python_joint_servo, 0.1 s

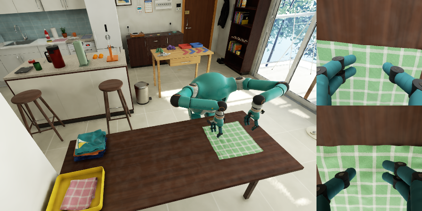R joints 128 74 -81 111 104 -89 -115, 495 -183 93, 3 -1 -100, -100 1 -3, 44, tips 0 -31 146, 12 30 147, -12 30 147. L joints 130 61 -80 107 -76 89 74, 492 98 94, 3 1 -100, 100 -1 3, 44, tips 0 31 145, 12 -30 147, -12 -30 147. Torso joints 314. Base. Camera 1253 -731 959, -81 14 -58, 20 98 -5
right.servo_j([2.235, 1.294, -1.413, 1.937, 1.812, -1.553, -1.999])
right.gripper.move(0.044)
right.move_thumb(0.000, -0.031, 0.146)
right.move_index(0.012, 0.030, 0.147)
right.move_middle(-0.012, 0.030, 0.147)
left.servo_j([2.269, 1.059, -1.396, 1.862, -1.331, 1.562, 1.296])
left.gripper.move(0.044)
left.move_thumb(0.000, 0.031, 0.145)
left.move_index(0.012, -0.030, 0.147)
left.move_middle(-0.012, -0.030, 0.147)
torso.move(0.314)
base.move(0.000, 0.000, 0.000)

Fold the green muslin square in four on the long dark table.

right.servo_j([2.207, 1.295, -1.451, 1.949, 1.791, -1.505, -1.999])
right.gripper.move(0.046)
right.move_thumb(0.000, -0.032, 0.146)
right.move_index(0.012, 0.031, 0.147)
right.move_middle(-0.012, 0.031, 0.147)
left.servo_j([2.229, 1.040, -1.412, 1.859, -1.354, 1.531, 1.299])
left.gripper.move(0.046)
left.move_thumb(0.000, 0.032, 0.145)
left.move_index(0.012, -0.031, 0.147)
left.move_middle(-0.012, -0.031, 0.147)
